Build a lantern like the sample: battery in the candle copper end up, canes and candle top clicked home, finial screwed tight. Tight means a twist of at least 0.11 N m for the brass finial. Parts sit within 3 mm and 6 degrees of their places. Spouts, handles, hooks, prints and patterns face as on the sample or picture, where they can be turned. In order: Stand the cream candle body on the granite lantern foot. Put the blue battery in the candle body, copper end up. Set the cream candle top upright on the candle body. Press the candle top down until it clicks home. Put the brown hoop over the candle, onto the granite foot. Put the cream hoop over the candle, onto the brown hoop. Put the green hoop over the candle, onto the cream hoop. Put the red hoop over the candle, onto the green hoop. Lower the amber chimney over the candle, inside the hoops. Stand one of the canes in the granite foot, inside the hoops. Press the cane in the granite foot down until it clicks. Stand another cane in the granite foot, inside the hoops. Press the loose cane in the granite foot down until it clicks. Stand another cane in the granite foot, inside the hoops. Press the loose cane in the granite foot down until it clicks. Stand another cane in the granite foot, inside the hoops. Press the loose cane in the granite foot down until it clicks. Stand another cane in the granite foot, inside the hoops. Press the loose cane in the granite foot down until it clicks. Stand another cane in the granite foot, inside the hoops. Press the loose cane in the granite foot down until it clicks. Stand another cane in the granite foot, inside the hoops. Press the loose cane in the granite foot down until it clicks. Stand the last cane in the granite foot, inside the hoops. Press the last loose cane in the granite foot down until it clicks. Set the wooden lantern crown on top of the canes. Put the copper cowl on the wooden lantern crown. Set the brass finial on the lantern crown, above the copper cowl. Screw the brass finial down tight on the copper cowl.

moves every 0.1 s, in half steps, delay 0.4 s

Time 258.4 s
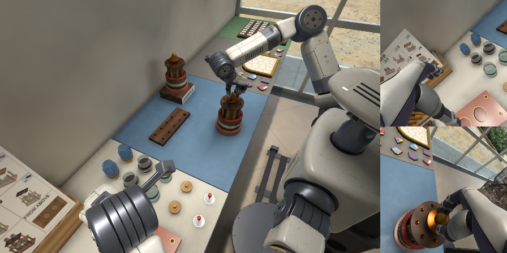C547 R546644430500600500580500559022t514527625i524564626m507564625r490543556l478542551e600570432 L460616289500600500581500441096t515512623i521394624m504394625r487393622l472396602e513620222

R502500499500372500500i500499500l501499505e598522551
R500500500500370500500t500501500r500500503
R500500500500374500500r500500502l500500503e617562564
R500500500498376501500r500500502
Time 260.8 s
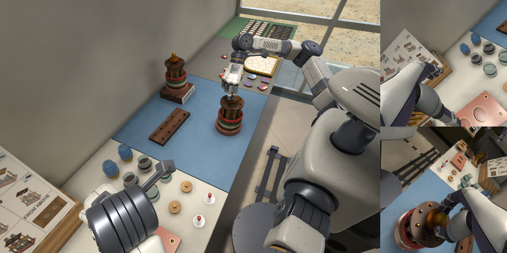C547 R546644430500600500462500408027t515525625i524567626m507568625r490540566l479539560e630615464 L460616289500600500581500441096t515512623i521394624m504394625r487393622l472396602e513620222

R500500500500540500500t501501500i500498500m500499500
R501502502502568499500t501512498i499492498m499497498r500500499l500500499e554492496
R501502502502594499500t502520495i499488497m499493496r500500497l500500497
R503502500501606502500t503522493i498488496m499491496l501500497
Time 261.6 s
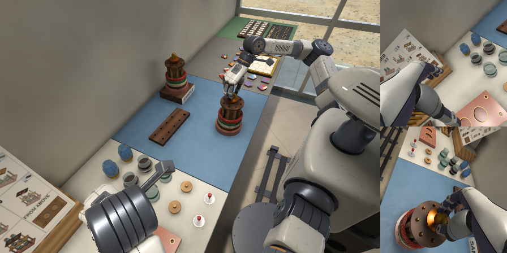C547 R546644430501600500412501453018t514530624i524562626m506562625r490540564l479539557e643613463 L460616289500600500581500441096t515512623i521394624m504394625r487393622l472396602e513621222

R500504500499582498500t507526491r500501497l500500498
R500504500499582498500e458456493
R500504500500580497500t510526491r500501498l500501498
R500504500502566499500
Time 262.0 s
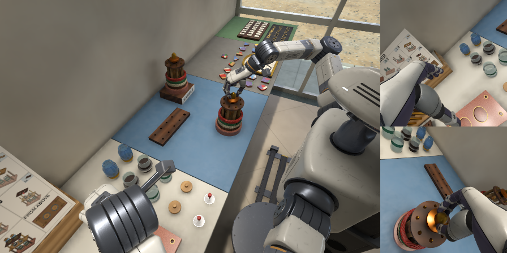C547 R546644430499600500402499521016t510530624i524561626m507562625r490540560l479540554e645609461 L460616289500600500581500441096t515512623i521394624m504394625r487393622l472396602e513620222

R500504500502546499500t513526491i497486495r500501498
R501502502499532498500
R501500502500500500500t515526491r499501499l500501499
hold
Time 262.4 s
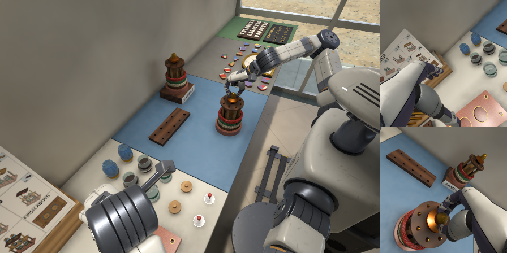C547 R546644430499600500421499561016t508531624i524561626m507562625r490541558l479540552e637601460 L460616289500600500581500441096t515512623i521394624m504394625r487393622l472396602e513620222

Rt516526490i496486494r499501499
hold
hold
Rt511525490m499491495r500501500
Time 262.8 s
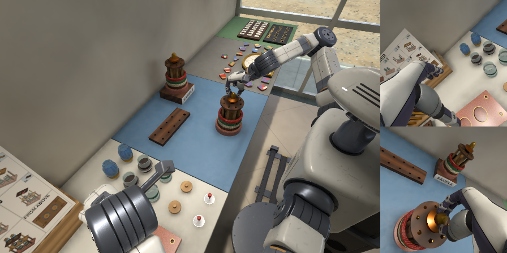C547 R546644430498600501425498566016t511530624i525561626m507561625r490542556l478541551e636600460 L460616289500600500581500441096t515512623i521394624m504394625r487393622l472396602e513620222

R497496500t506512497i499492498m500495498
R497492500t500499500i501500500m501500500r500499500
R499490498t500498500i500502500m500503500r500499500
R499488498t500496500i500505500m500504500
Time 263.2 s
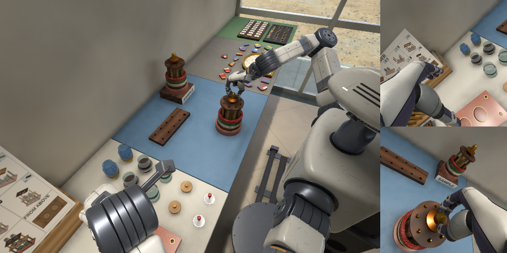C547 R546644430499600501425499566016t513530624i524562626m506560624r490542556l478542551e636600460 L460616289500600500581500441096t515512623i521394624m504394625r487393622l472396602e513620222

R499480498t501490500i500512500m500512500r500499502l500499502
R500468500t503477499i499522499m500524500r500499504l500499503
R504458502500498500500t502474499i499526499m500528500l501497504
R513454505500496500500t502481500r500499506l501499505
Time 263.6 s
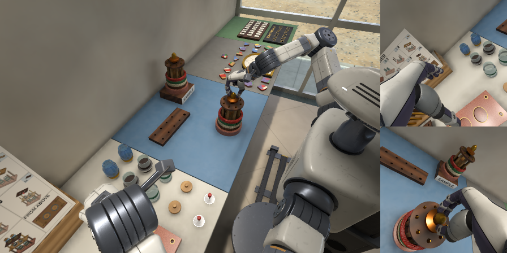C547 R546643430499600500425499566023t512527624i524565626m507563625r490542556l478542551e635600460 L460616289500600500581500441096t515512623i521394624m504394625r487393622l472396602e513620222

R540460515500486500500t501492500i500509500
R567468528500474500500r500500504l500500503e592534498
R591478538500466500500r500500502
R602482543500462500500r500500502l500500502
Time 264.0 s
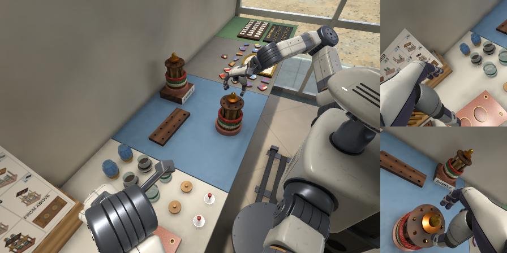C547 R547635430499600501424499565076t514501624i523592625m507592625r490540561l478539556e637598459 L459616289500600500581500441096t515512623i521394624m504394625r487393622l472396602e513620222

R600486544502460499500
R592486540502462499500
R568488530502472499500
R544488520500482500500
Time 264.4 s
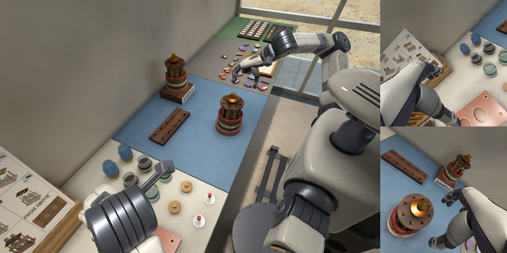C547 R565630438498600500411498545080t515500624i524594625m507594625r490540565l478539559e657608458 L460616289500600500581500441096t515512623i521394624m504394625r487393622l472396602e513621222

R520492510
hold
R500500500500500497500
R499500498
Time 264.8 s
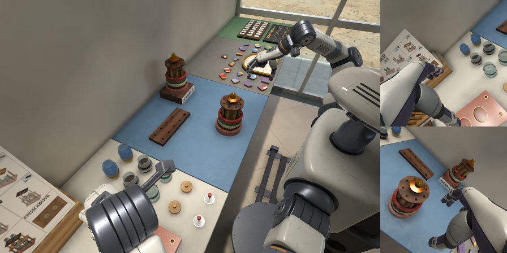C547 R577627443498600501404498529080t515500624i524594625m507594625r490540566l478539560e672620454 L460616289500600500581500441096t515512623i521394624m504394625r487393622l472396602e513620222

hold
hold
hold
hold
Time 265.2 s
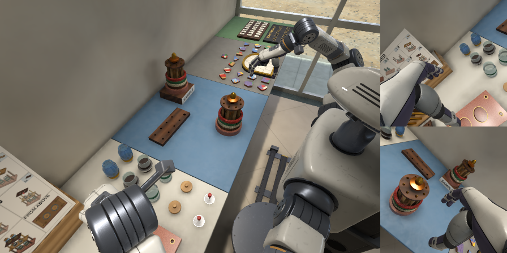C547 R578627444499600501404499528080t515500624i524594625m507594625r490540566l478539560e672620454 L460616289500600500581500441096t515512623i521394624m504394625r487393622l472396602e513620222

hold
hold
hold
hold
